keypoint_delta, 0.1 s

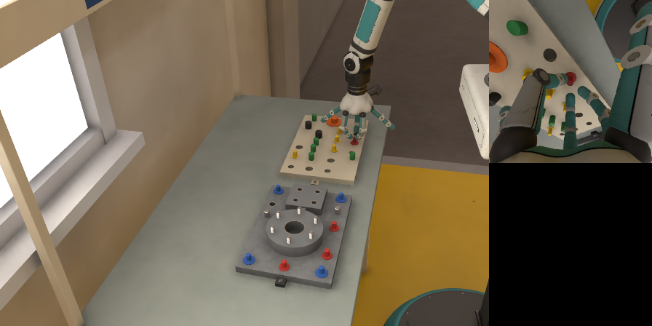R 292 885 1435, 0 100 0, -34 0 -94, 26, tips 0 -21 146, 113 -37 129, 12 17 146, -13 17 146, -113 -37 129. Base. Camera 942, -5 56 83, 100 8 0

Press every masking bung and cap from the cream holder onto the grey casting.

R499514500498501493503501507t500504500i500500500m498497500r503497500l501500501 B500500500
